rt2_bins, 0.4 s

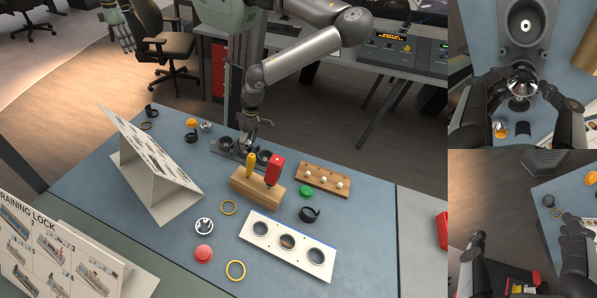R 442 -274 318, 0 0 -100, 0 100 0, 126, tips 0 -75 145, 23 74 147, 0 74 147, -23 74 147. L 337 384 81, 0 -1 -100, 96 29 0, 52, tips 0 37 145, 23 -24 146, 0 -34 146, -23 -25 147. Base. Camera 909 765 759, -51 -45 -73, -68 74 2

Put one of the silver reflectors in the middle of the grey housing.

0 128 128 128 128 128 128 0 128 128 128 128 128 128 128 128 128 128 128 128 126 127 111 128 128 128 178 128 128 128 128 128 128 128 128 128 128 128 128 128 128 128
